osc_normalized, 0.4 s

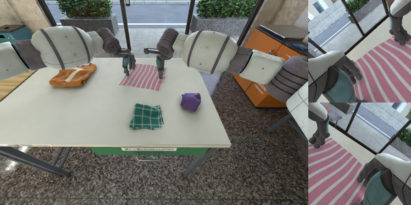R 893 -38 838, -2 1 -100, 100 0 -2, 54, tips 21 21 153, 30 96 155, 6 95 155. L 923 161 835, 1 0 -100, -96 28 -1, 54, tips 21 -21 153, 30 -95 154, 6 -95 155. Base. Head 0 48. Camera 246 0 1271, 67 0 -74, 0 -100 0

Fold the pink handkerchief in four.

[-0.021, 0.003, -0.024, 0.002, -0.001, -0.061, 0.09, 0.000, 0.000, 0.000, 0.000, 0.000, 0.000, 0.000, 0.000, 0.000, 0.024, -0.015, -0.012, 0.014, 0.002, -0.060, 0.09, 0.000, 0.000, 0.000, 0.000, 0.000, 0.000, 0.000, 0.000, 0.000, 0.000, 0.000, 0.000, 0.000, 0.000]
